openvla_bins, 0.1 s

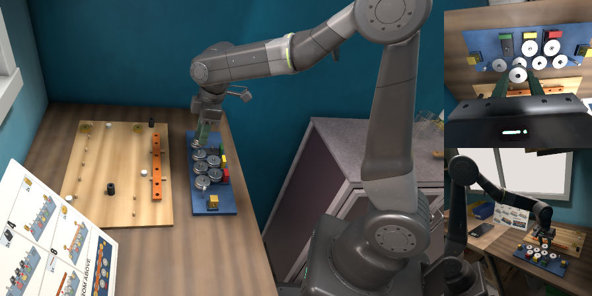R -57 -37 883, -24 75 62, 17 66 -73, 39. Base. Camera 1509, 17 -75 -64

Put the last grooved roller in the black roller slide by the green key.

135 127 136 128 128 129 67 128 128 128
